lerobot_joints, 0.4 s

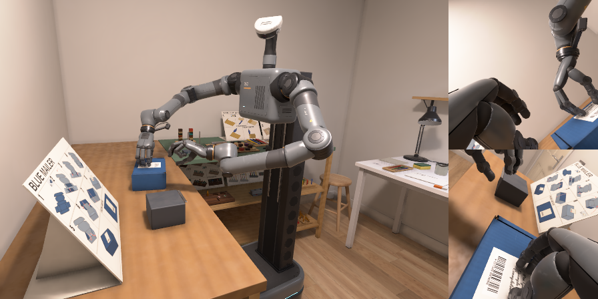R joints 54 58 -69 96 86 -40 -18, 604 -137 92, 0 -1 -100, 50 87 -1, 30, tips 17 23 123, 25 69 125, 6 70 124, -15 70 121. L joints 16 51 -55 104 -87 -26 134, 535 37 151, 68 -40 -61, -52 32 -79, 30, tips 17 -23 124, 26 -70 124, 6 -70 125, -13 -40 67. Torso joints 751. Base. Camera 864 990 452, -49 -83 -25, -87 50 4
{"right_j1.pos": 54.2, "right_j2.pos": 58.1, "right_j3.pos": -68.6, "right_j4.pos": 95.6, "right_j5.pos": 85.6, "right_j6.pos": -40.5, "right_j7.pos": -17.9, "right_grip.pos": 31, "right_thumb_x.pos": 17.0, "right_thumb_y.pos": 23.1, "right_thumb_z.pos": 123.4, "right_index_x.pos": 25.5, "right_index_y.pos": 68.7, "right_index_z.pos": 124.7, "right_middle_x.pos": 5.6, "right_middle_y.pos": 70.2, "right_middle_z.pos": 124.4, "right_ring_x.pos": -14.6, "right_ring_y.pos": 70.0, "right_ring_z.pos": 121.1, "left_j1.pos": 15.8, "left_j2.pos": 51.4, "left_j3.pos": -54.5, "left_j4.pos": 103.9, "left_j5.pos": -87.2, "left_j6.pos": -25.9, "left_j7.pos": 133.6, "left_grip.pos": 32, "left_thumb_x.pos": 16.9, "left_thumb_y.pos": -23.0, "left_thumb_z.pos": 123.9, "left_index_x.pos": 25.6, "left_index_y.pos": -69.6, "left_index_z.pos": 124.3, "left_middle_x.pos": 5.6, "left_middle_y.pos": -70.1, "left_middle_z.pos": 124.8, "left_ring_x.pos": -13.1, "left_ring_y.pos": -39.9, "left_ring_z.pos": 66.6, "t1.pos": 750.7, "forward.pos": 0.0, "left.pos": 0.0, "turn_left.pos": 0.0}

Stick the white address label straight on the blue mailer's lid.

{"right_j1.pos": 53.3, "right_j2.pos": 61.1, "right_j3.pos": -69.1, "right_j4.pos": 102.0, "right_j5.pos": 81.1, "right_j6.pos": -40.3, "right_j7.pos": -12.2, "right_grip.pos": 32, "right_thumb_x.pos": 16.8, "right_thumb_y.pos": 22.9, "right_thumb_z.pos": 123.4, "right_index_x.pos": 25.5, "right_index_y.pos": 70.0, "right_index_z.pos": 125.4, "right_middle_x.pos": 5.6, "right_middle_y.pos": 70.4, "right_middle_z.pos": 124.5, "right_ring_x.pos": -15.0, "right_ring_y.pos": 69.8, "right_ring_z.pos": 121.2, "left_j1.pos": 15.7, "left_j2.pos": 51.5, "left_j3.pos": -54.5, "left_j4.pos": 104.1, "left_j5.pos": -87.2, "left_j6.pos": -26.0, "left_j7.pos": 133.5, "left_grip.pos": 31, "left_thumb_x.pos": 16.9, "left_thumb_y.pos": -23.3, "left_thumb_z.pos": 123.9, "left_index_x.pos": 25.4, "left_index_y.pos": -69.7, "left_index_z.pos": 124.3, "left_middle_x.pos": 5.6, "left_middle_y.pos": -70.6, "left_middle_z.pos": 124.8, "left_ring_x.pos": -13.2, "left_ring_y.pos": -39.8, "left_ring_z.pos": 66.7, "t1.pos": 750.5, "forward.pos": 0.0, "left.pos": 0.0, "turn_left.pos": 0.0}
